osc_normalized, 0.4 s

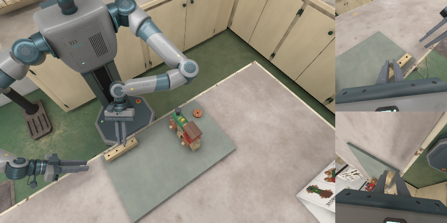R 536 -309 75, 27 72 -64, -91 -2 -41, 30. L 551 -102 123, 57 -40 -72, -58 -82 0, 14. Base. Camera 937 -65 1008, -40 24 -88, 55 83 -3

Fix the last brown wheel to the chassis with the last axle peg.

[0.000, 0.000, 0.000, 0.000, 0.000, 0.000, 0.53, 0.299, 0.329, 0.381, -0.001, 0.001, 0.244, 1.00, 0.000, 0.000, 0.000]
